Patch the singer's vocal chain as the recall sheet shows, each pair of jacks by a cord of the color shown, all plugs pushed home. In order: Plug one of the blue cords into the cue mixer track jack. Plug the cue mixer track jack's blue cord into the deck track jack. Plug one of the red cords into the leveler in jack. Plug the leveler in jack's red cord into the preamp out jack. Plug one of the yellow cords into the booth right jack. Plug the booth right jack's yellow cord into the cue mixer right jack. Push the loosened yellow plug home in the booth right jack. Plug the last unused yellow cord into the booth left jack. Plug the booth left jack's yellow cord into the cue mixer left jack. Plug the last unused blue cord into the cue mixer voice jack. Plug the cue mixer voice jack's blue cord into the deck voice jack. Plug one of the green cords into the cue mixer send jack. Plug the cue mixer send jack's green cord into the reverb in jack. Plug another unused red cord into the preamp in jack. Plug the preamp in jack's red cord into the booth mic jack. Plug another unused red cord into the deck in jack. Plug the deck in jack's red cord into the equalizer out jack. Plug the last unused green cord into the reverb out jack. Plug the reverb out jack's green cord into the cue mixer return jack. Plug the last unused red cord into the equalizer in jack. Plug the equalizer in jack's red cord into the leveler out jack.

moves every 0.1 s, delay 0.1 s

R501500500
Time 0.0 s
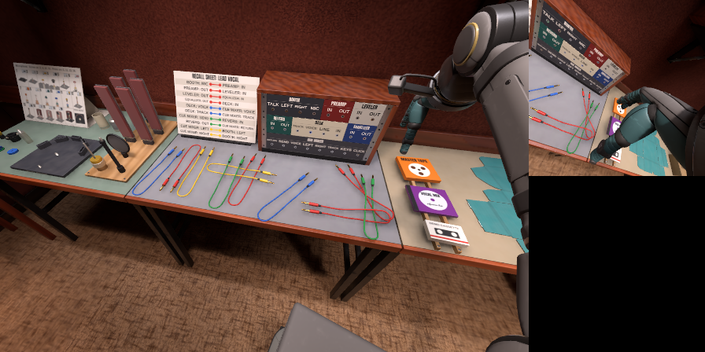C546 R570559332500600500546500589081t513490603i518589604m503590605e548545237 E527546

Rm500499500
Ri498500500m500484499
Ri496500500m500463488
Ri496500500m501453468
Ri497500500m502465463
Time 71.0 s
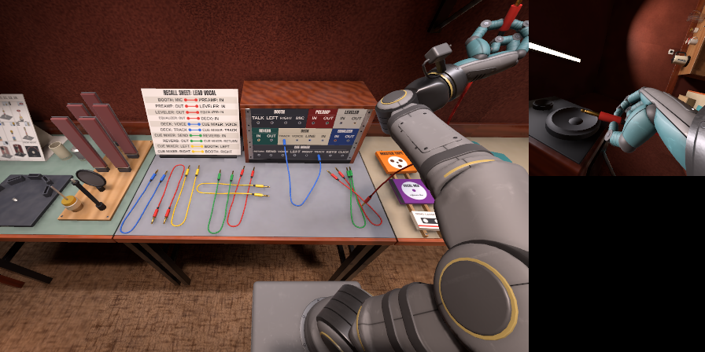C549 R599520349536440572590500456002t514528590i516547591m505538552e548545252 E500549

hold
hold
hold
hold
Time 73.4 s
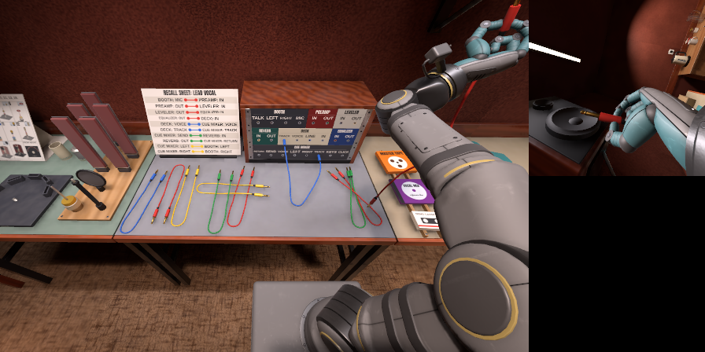C549 R599520349536440572590500456002t513528590i517547591m505538552e548545252 E500549

hold
hold
hold
hold
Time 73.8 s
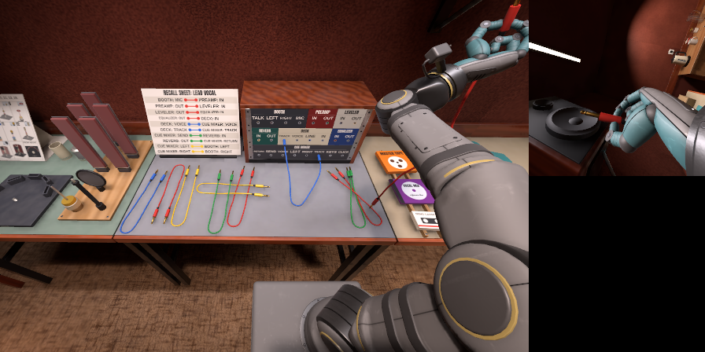C549 R599520349536440572590500456002t513528590i517547591m505538552e548545252 E500549

hold
hold
hold
hold
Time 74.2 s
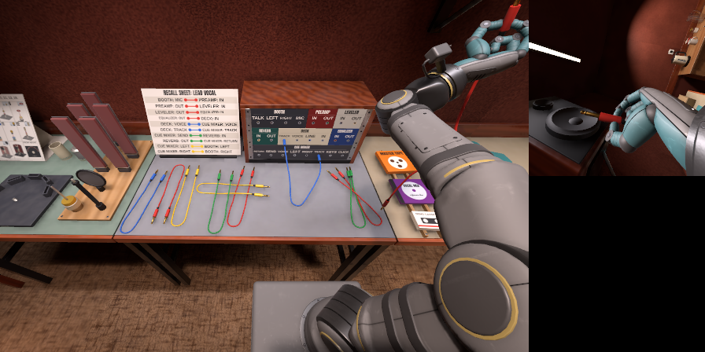C549 R599520349536440572590500456002t513528590i517547591m505538552e548545252 E500549

hold
hold
R496499500
R491499498
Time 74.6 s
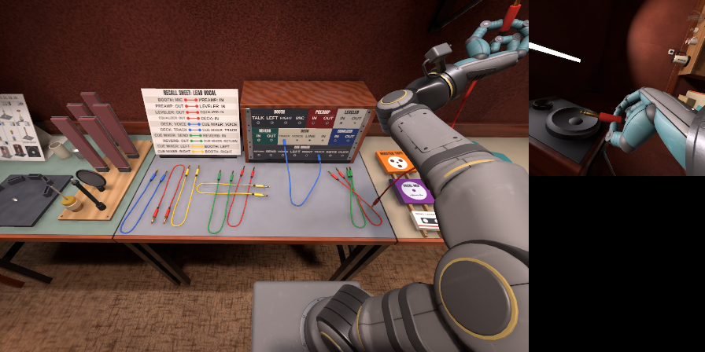C549 R599520349536440572590500456002t513528590i517547591m505538552e548545252 E500549

R483500496
R477501494
R472501493t502509495i500493496e509502492
R470501493t502506497i500496498e509502492
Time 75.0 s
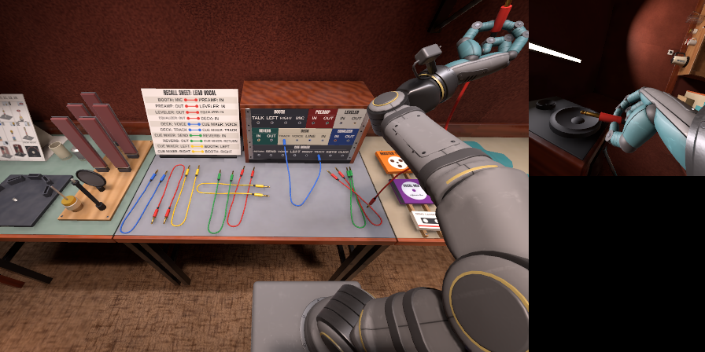C549 R593520347536440572590501456002t513528590i517547591m505538552e550545250 E500549

R466502492t502505498
R462502490
R454503488t501505498
R448504486t501506497
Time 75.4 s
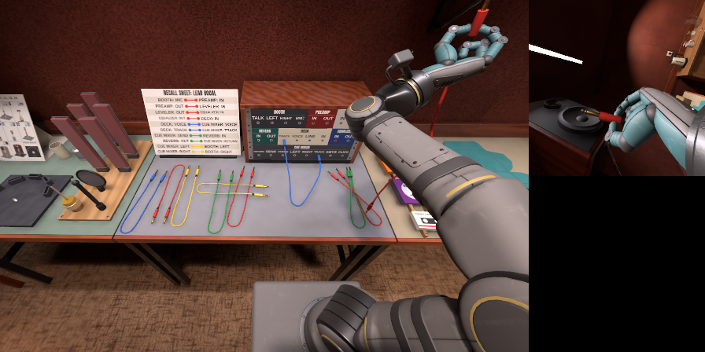C549 R582521344536440572590501456003t514528590i516547591m505538552e552546247 E500549

R448506487t501507496i501494497
R452507488t501509496i501493496
R460508490i501492496
R466510492t501510495i501491495
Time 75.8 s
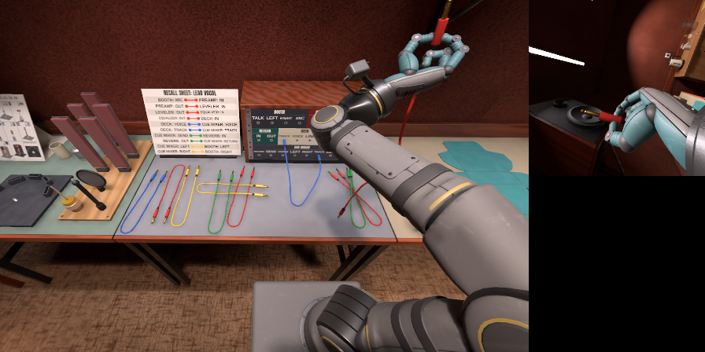C549 R566523340536440572590500456002t513528590i516547591m505538552e552546246 E500549

R469512493
R471513493t501507497i501493497
R476515494t501504498i501496498
R482516496
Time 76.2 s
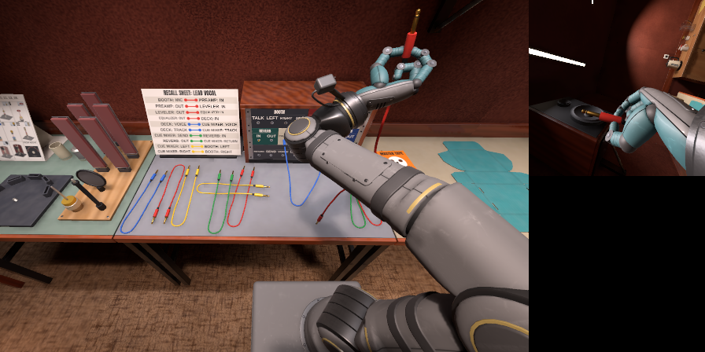C549 R555527337536440572590500456002t513528590i516547591m505538552e551546248 E500549

R491517503t501505498
R499517510
R506522521499501500500
R510529530496500501500
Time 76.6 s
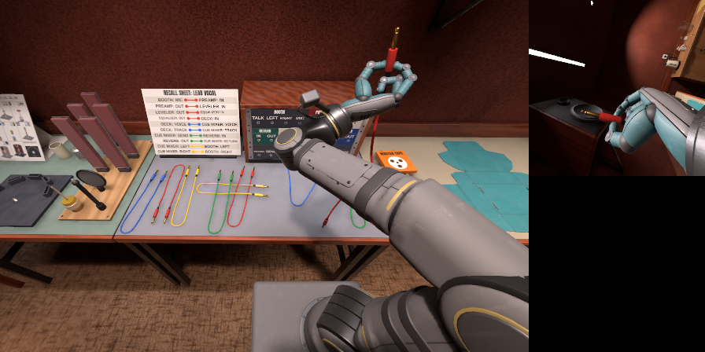C549 R552532338536440572590500456003t513527590i516547591m505538552e548545250 E500549

R513538537489499504500
R515545541482498507500t501506498
R516549541474497509500t501507497i501494497
R516550539469497510500t501508497i501493497
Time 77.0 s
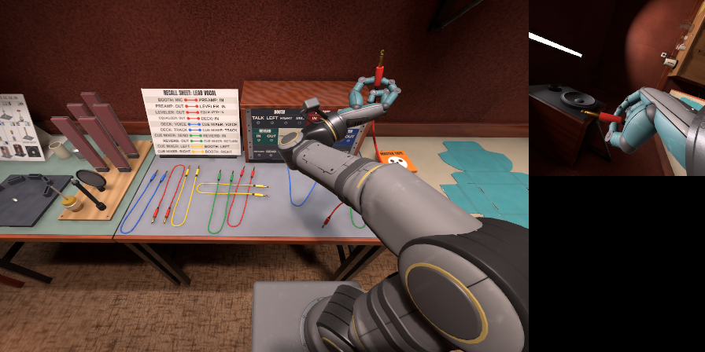C549 R556545349537451579590499457003t513528590i516547591m505538552e542544256 E500549

R515549536466497510500t501509496i501492496
R514548533465497510500t501510495i501491495
R513545531464496509500t502511495i502490495
R513543529464496508500
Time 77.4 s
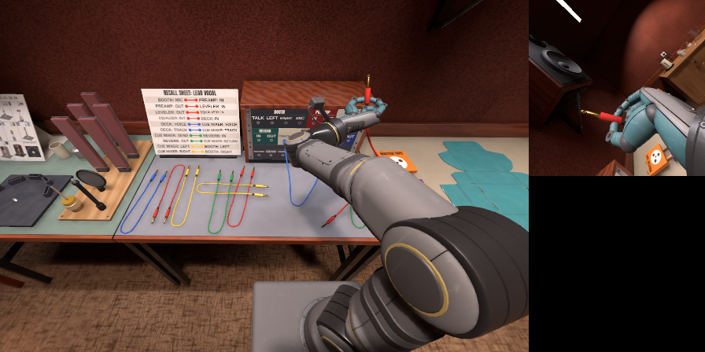C549 R560562362538486591592493461002t512528590i515547591m505538552e539544260 E500549

R513542528464496507500
R512541528464496507500i502491494
R512541529464496506500
R512541529464496505500
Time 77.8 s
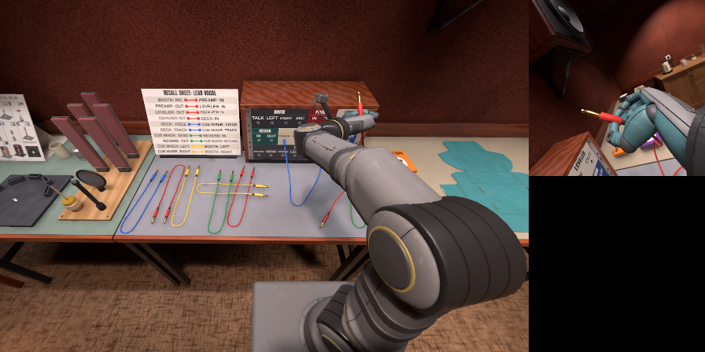C549 R564577371534527590594486468002t512528590i516547591m505538552e536545263 E500549

R512542530464496504500e475510533
R513543531464496504500
R513545533464496503500
R514547535465496502500
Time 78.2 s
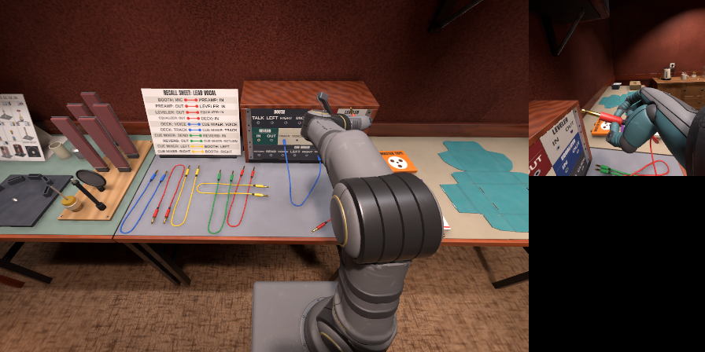C549 R568592380529562573596480479002t512528590i516547591m505538552e529547273 E500549

R515551537466496501500
R515553538469497500500
R514551537477498500500
R512545536485498500500
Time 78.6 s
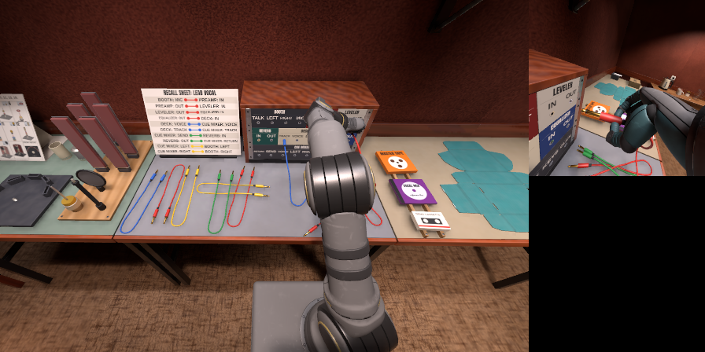C549 R573609391526585546596475490002t512528590i516546591m505538552e525557292 E500549

R509533531
R506521525
R503510518
R501504512
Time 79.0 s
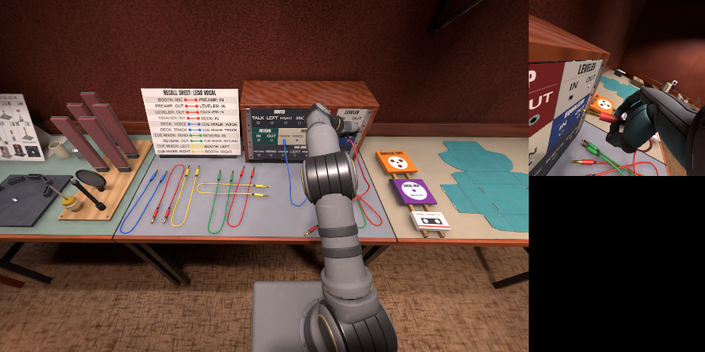C549 R576621402526589538597475494002t512528590i516546591m505538552e527571306 E500549

R501500508t501507497i501494497
R500500505t501505498i500496498
Ri501496498
Rt501505498
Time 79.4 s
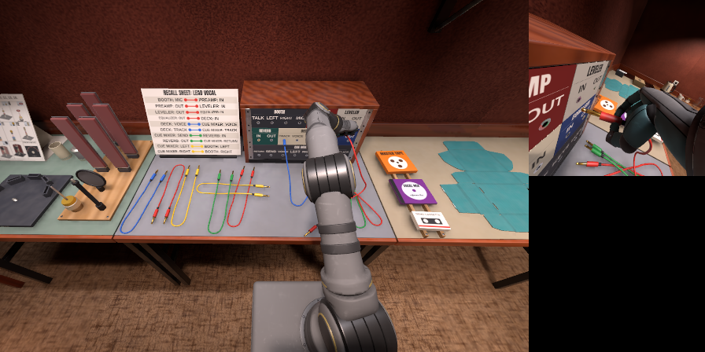C549 R575621404526589539597475494003t512528590i516547591m505538552e528573308 E500549

R501499500
hold
hold
hold
hold
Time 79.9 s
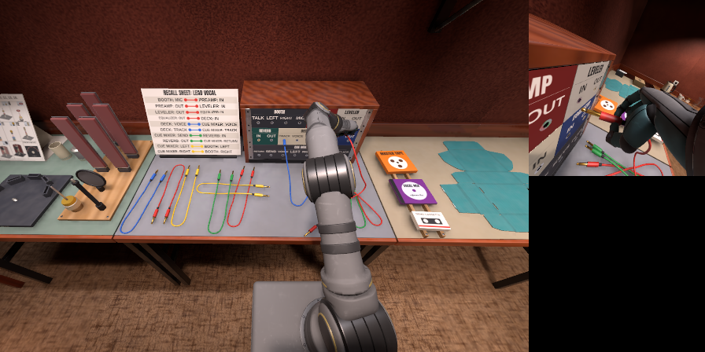C549 R576621404526588539597475494003t512528590i516547591m505538552e528573308 E500549

hold
R501499499
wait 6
R500500500500502500500
R500500500501504500500
R500500500502508500500
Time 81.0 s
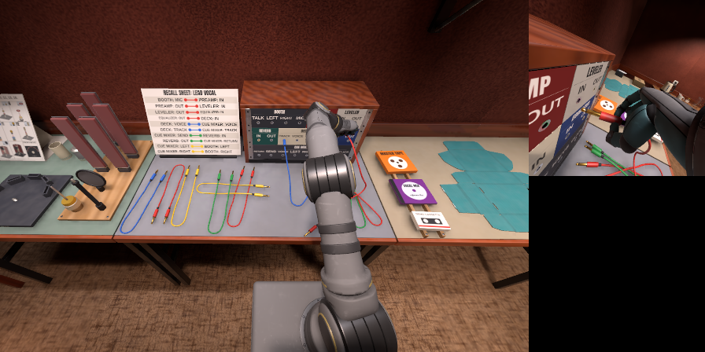C549 R576621404526588539596475493003t512528590i516547591m505538552e528573308 E500549

R500499500503510500500
R500499500503511500500
R500500500502510500500
R500500500502508500500
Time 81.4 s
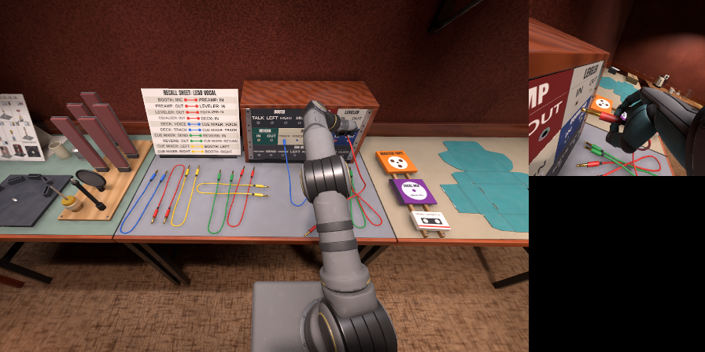C549 R576620404530587538595475482003t512528590i516547591m505538552e528576310 E500549

R500500500501506500500
R500500500501504500500
hold
hold
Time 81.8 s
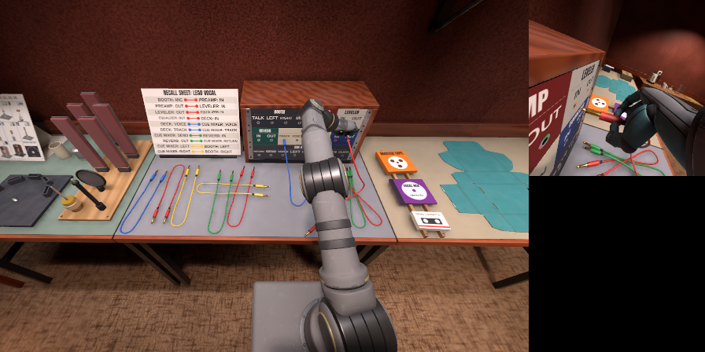C549 R575621404533587538594475475003t512528590i516547591m505538552e529580312 E500549

R501499500500501500500
hold
hold
hold
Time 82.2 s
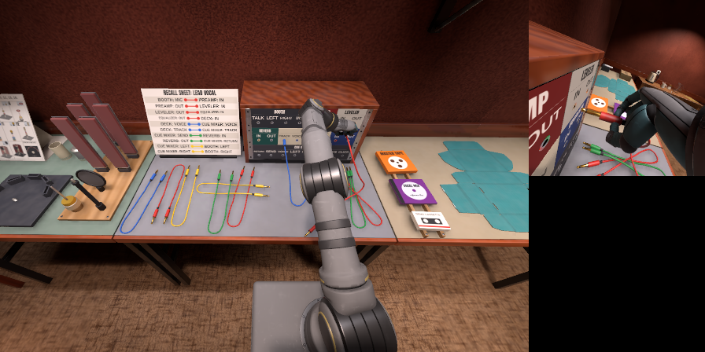C549 R576621404533587537593475474003t512528590i516547591m505538552e529581313 E500549

R502501501503498500500
R503501503505496500500
R503501504505496500500
R502500506
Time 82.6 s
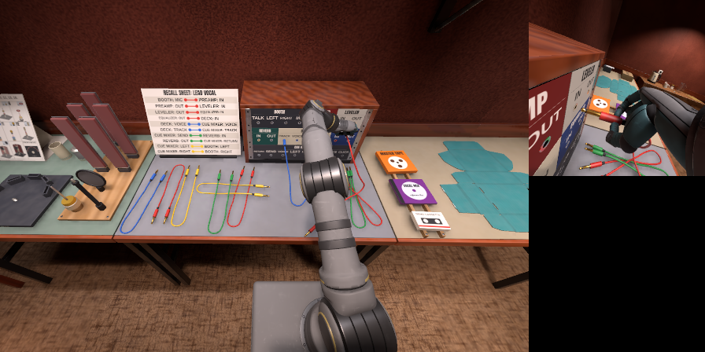C549 R576621405532585541594476476003t512528590i516547591m505538552e528580312 E500549

R501500506
R501500507
R501499506
R501499505501500500500
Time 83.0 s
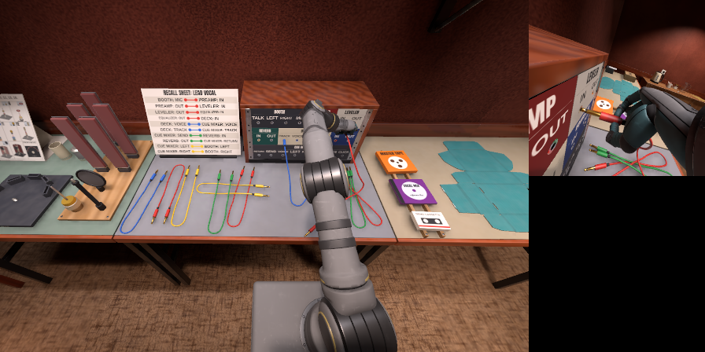C549 R576621407532585543594476477003t512528590i516547591m505538552e529580312 E500549

R501499503503498500500
R500499502506495500500
R500498501509491500500
R499498500510489500500
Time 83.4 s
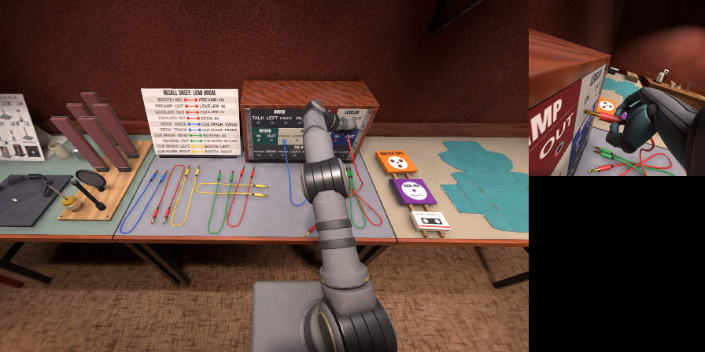C549 R576621408531583547595477479003t512528590i516547591m505538552e529580312 E500549

R499499500510489500500
R499499500508491501500
hold
hold
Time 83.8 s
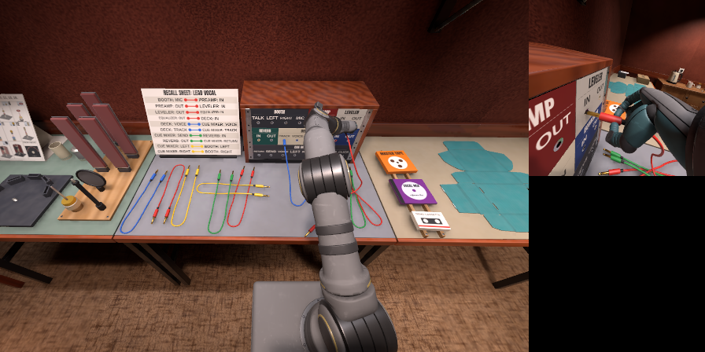C549 R576620409524577558597479487003t513527590i516547591m505538552e526573308 E500549

R500500500501499500500
hold
hold
hold
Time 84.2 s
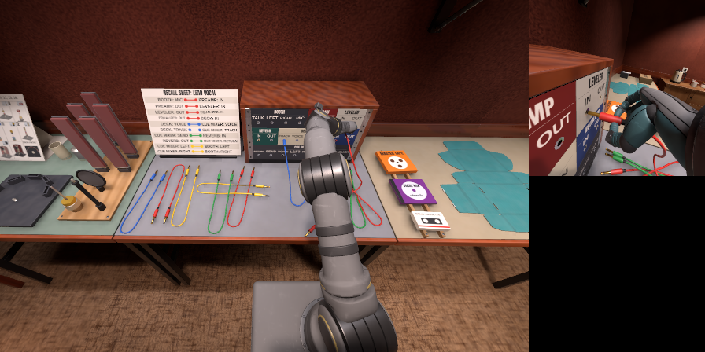C549 R576620409523577560597479488003t513527590i516547591m505538552e526572307 E500549

Rt501508497i501493496m500500501
Rt501510496i501491495
R501499501
R501499502t501510495i502490494
R501499505m500500499
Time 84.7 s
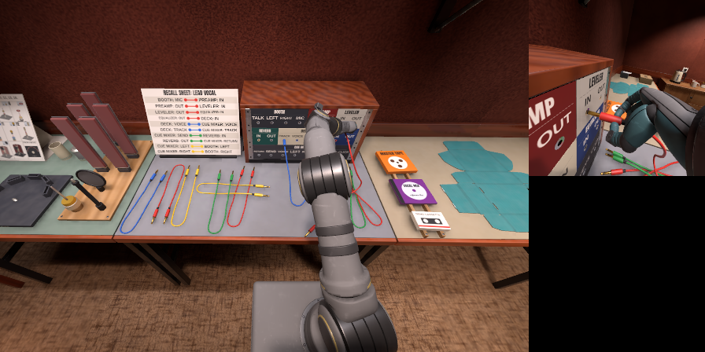C549 R576620409523577560597479488002t512528590i516547591m505538553e526572307 E500549

R500500508
R500499512t502511494
R499500516t503514493i501488493
R499500518t504515492i501486491
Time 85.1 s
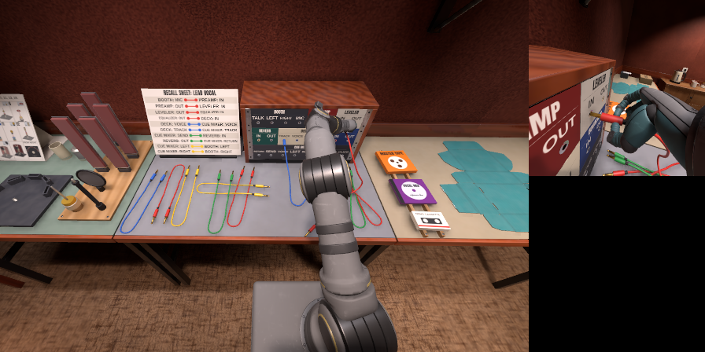C549 R576620411524577560597479488001t511529590i517547590m505538552e527573309 E500549

R500500520t505517491i502484490
R500499519t506518490i503483488
R500500517t508520489i504481486
R500500514
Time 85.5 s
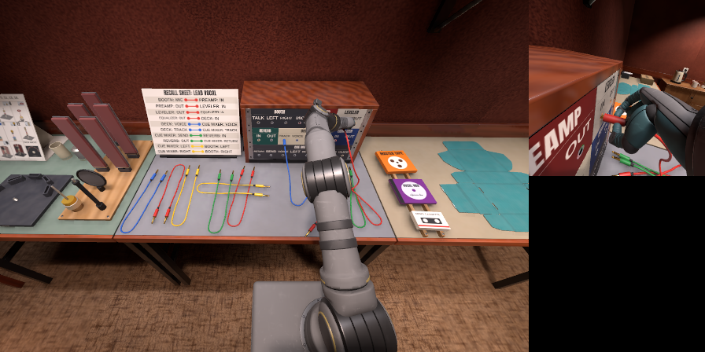C549 R576620416524577560597479488000t509529589i516547591m505538552e529579312 E500549

R500499511t509520488i504482487
R500499511
hold
hold
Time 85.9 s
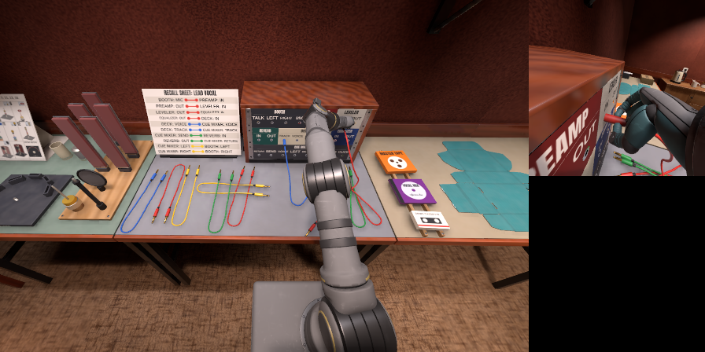C549 R576620418524577560597479487000t508530589i516547590m505538552e530581315 E500549

hold
hold
hold
R501499506
R501499502
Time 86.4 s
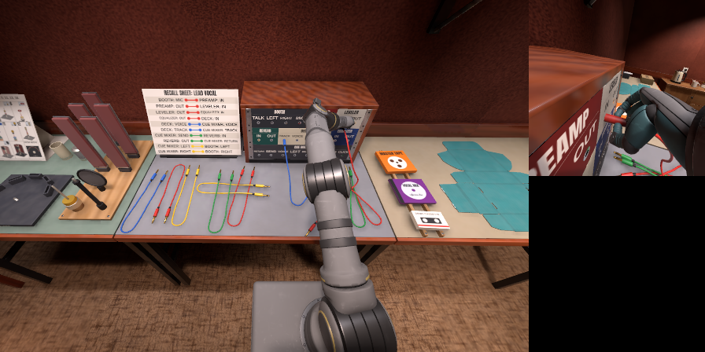C549 R576620418524577560597479487000t508530588i516547590m505538552e531582315 E500549

R500499500
R500499498
hold
R501499499
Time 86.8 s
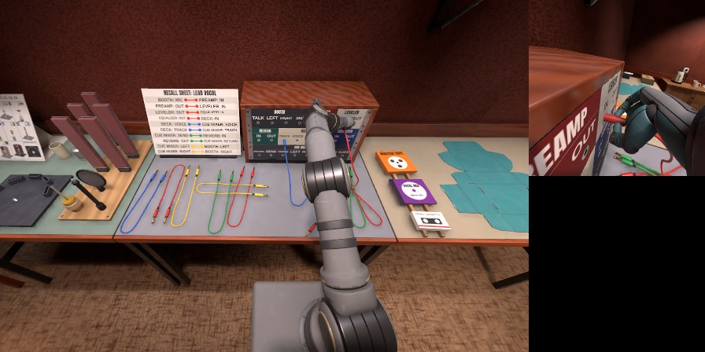C549 R576620416524576560597479488000t509530589i516547591m505538552e530579312 E500549

hold
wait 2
Rt505516492i503485491
Rt502506498i501494498
Rt500499500i500501500
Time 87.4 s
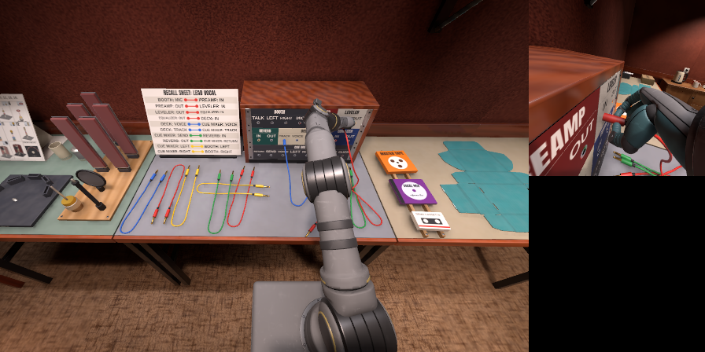C549 R576620416524577560597479488000t510529589i516547591m505538552e529578312 E500549

hold
Rt501499499i500502499
Rt501498499i500502499
Rt501494500i499507500m500500502
Rt503491502i499509500m500499505
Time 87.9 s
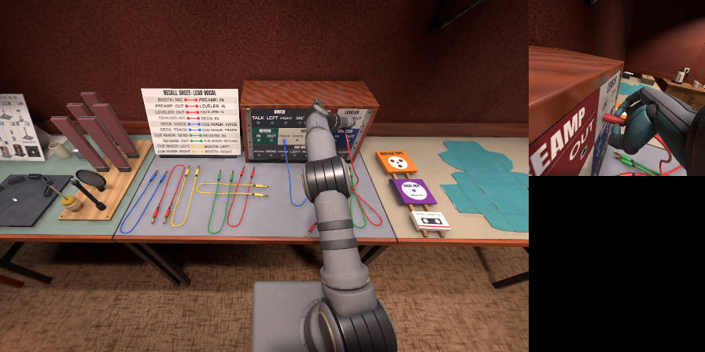C549 R576620416523577560597479488005t509527589i516549591m505538552e529578312 E500549

Rt504494501
Rt503499501i499503501m500500505
Rt502502500m500500505
Rm500500505
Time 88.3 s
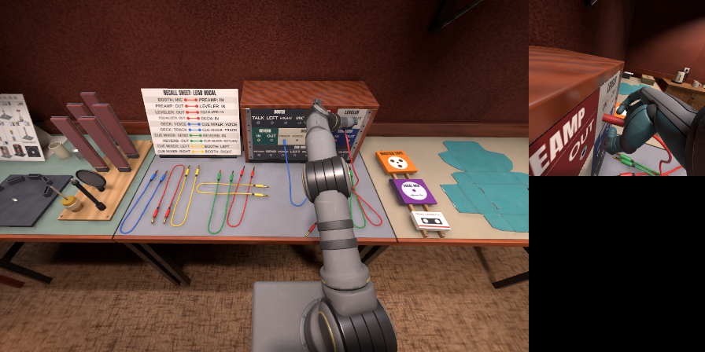C549 R576620416523577560597479488016t513519590i514558591m505537557e529578312 E500549

Rt501501500m500499504
Rm500500504
Rm500500504
R501499499m499501504
R500496497m499501504
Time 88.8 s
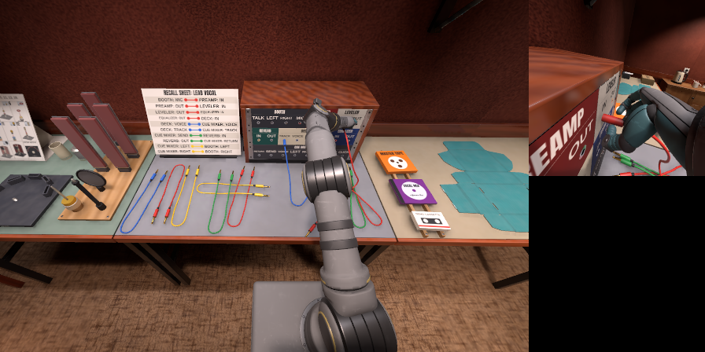C549 R576620416523577560597479488013t514521591i514558592m506536561e530578312 E500549

R498491492m500502504
R496484487500499500500m500501503
R495478476499494500500m500500499
R495475466498487501500
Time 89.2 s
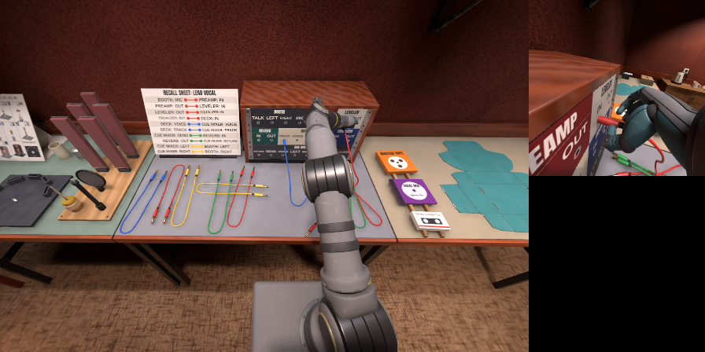C549 R575617413523577560597479489014t514521591i514558592m505537565e528575309 E500549

R495480456497479502500
R494489452496473502500m500500499
R492501453495470502500
R490512457494468502500
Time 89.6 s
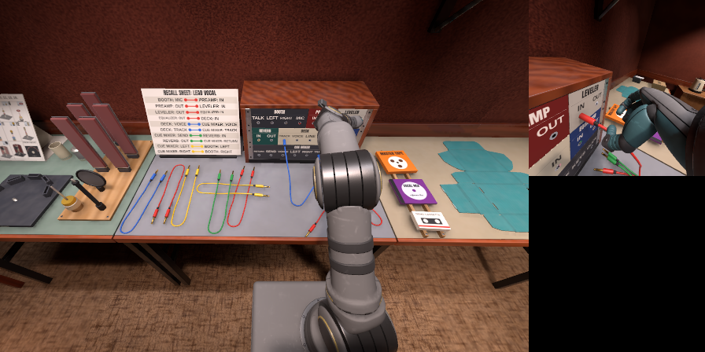C549 R572610400508578561597480512014t514521591i514558592m505537563e529558295 E500549

R489519462494468502500
R489522466494468502500
R488523469494468501500
R489523472494468500500e522492481
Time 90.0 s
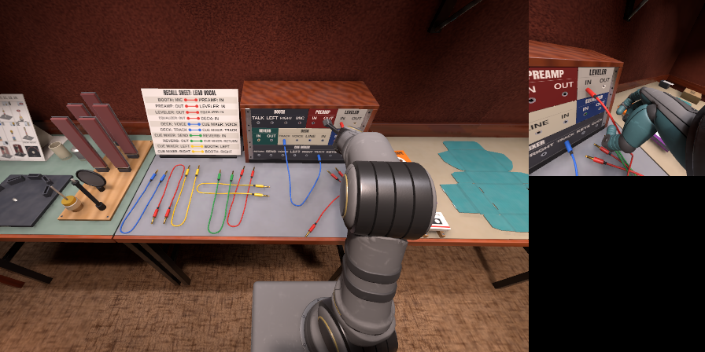C549 R568616387486582555587484547014t514521591i514558592m505537563e533549280 E500549

R489523474494468499500e523495486
R489523475495468499500e521497491
R489523475495468499500
R489523475495468499500
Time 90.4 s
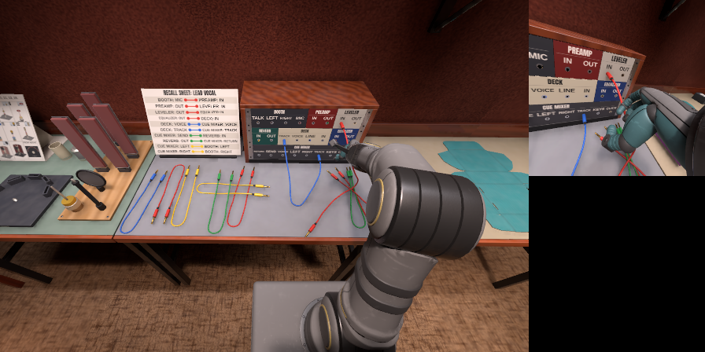C549 R564623378469586542564486575014t514521591i514558592m505537563e540547275 E500549

R489522476495468498500
R490522476495468497500
R490522476495468497500
R490522476495468497500
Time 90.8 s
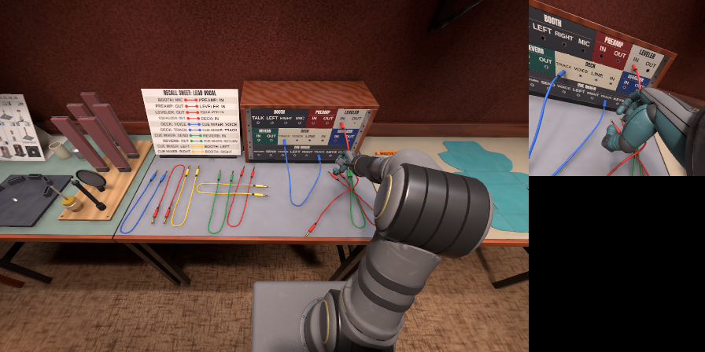C549 R559631369460588524533490594014t514521591i514558592m505537563e543548276 E500549

R489522476496468497500
R489522476497468496500
R488523475497467496500
R488523475498468495500
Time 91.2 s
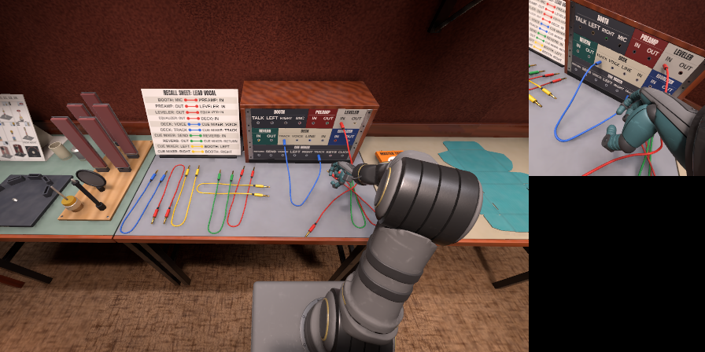C549 R556638361458591505497493600014t514521591i514558592m505537563e545550280 E500549

R487524474498468495500
R486525472499468495500
R486528471499468495500
R485530470499468495500
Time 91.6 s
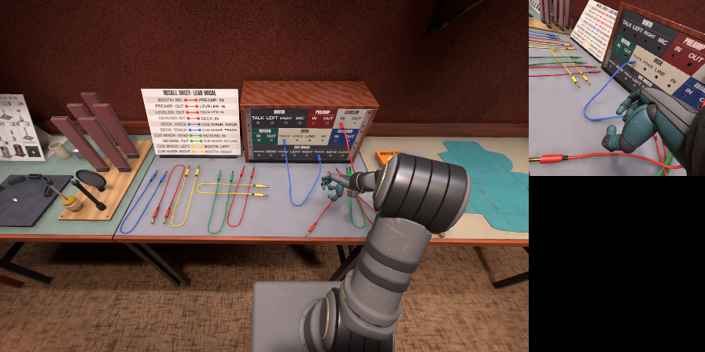C549 R552646351465593489461496592014t514521591i514558592m505537563e547552285 E500549

R485536471500469495500
R485540472500471495500
R488539478500478497500
R491534485500485498500
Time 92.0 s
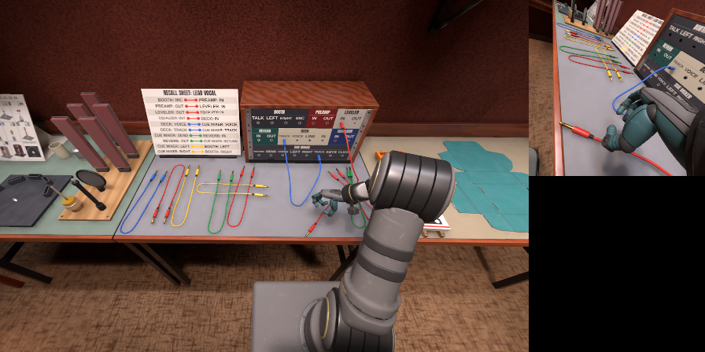C549 R547660341477595478430500571014t514521591i514558592m505537563e549557292 E500549

R494525492
R497517496
R498510498
R500506499
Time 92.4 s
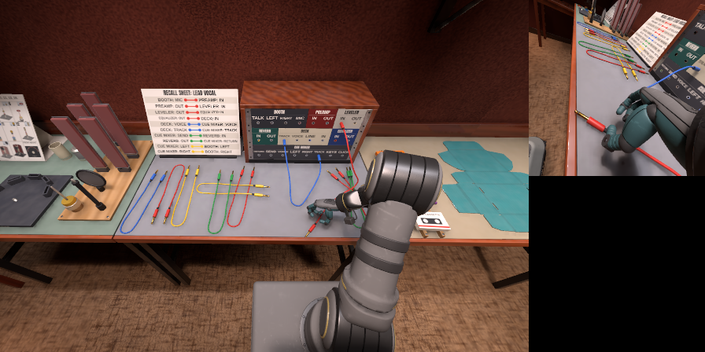C549 R545667338479595477425500567014t514521591i514558592m505537563e550560295 E500549

hold
hold
R500500500
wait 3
R499502499
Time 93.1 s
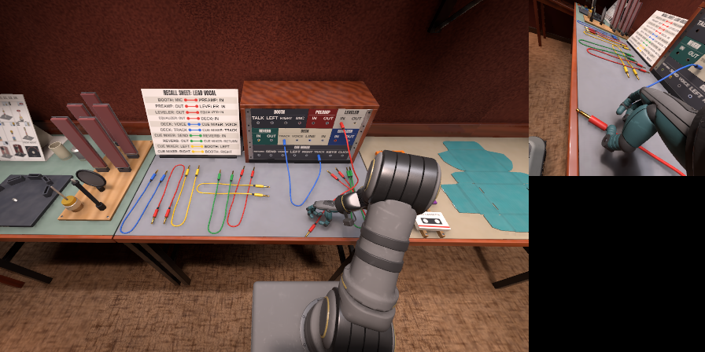C549 R545668338479595477426500567014t514521591i514558592m505537563e551561296 E500549

R498505498
R497510495500499500500
R496514494
R496516494
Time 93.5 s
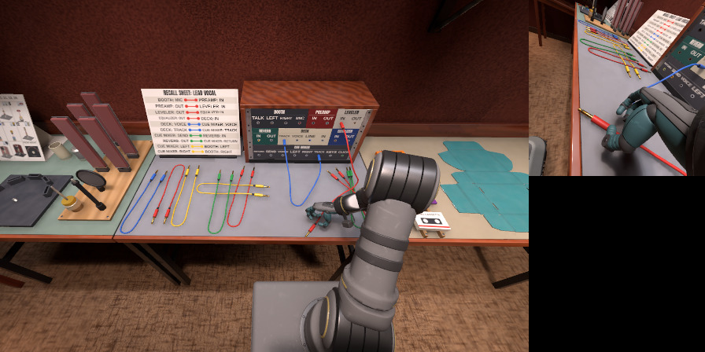C549 R544670337479595477425500567014t514521591i514558592m505537563e551561297 E500549

R496517495500499500500
R497514497
R498512498
R500508499
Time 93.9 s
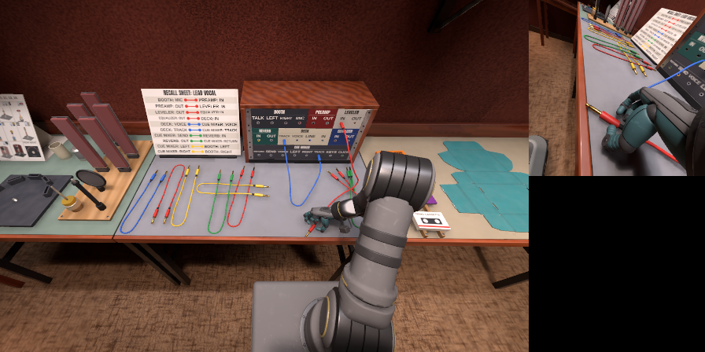C549 R543675336479595476425500566014t514521591i514558592m505537563e552564299 E500549

R500505499
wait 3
Rt500503500i500497500
Rt501505500i501495500
hold
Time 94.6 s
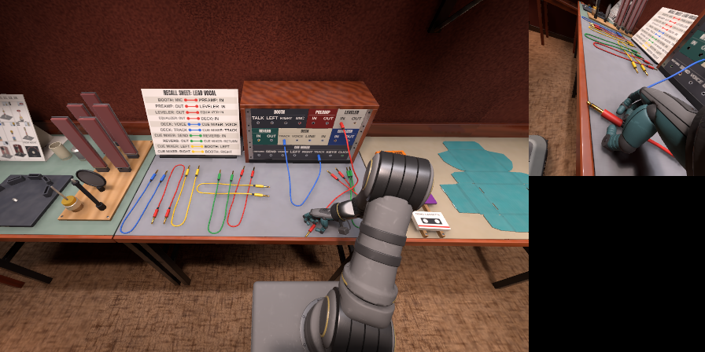C549 R543676336480595477425500566013t514522590i514557591m505537563e553565300 E500549

Ri500495500
Ri500495500
Ri500495500
Rt499502500i500495500
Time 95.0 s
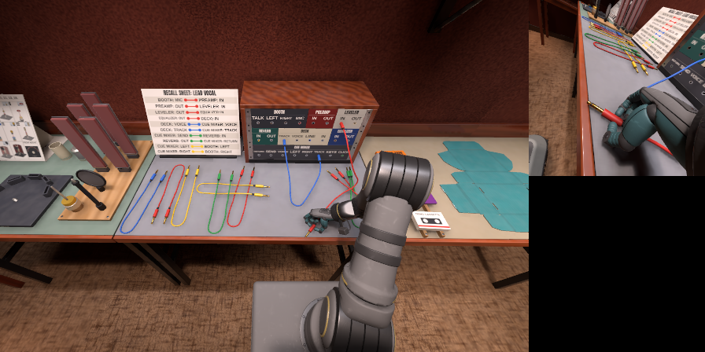C549 R543676335480595477425500566006t515526590i515551591m505537563e553565300 E500549

Rt499503500i500495500
Rt499500499i500499499
Rt500504498i501496497m500500498
Rt501508496i502492495m500500497
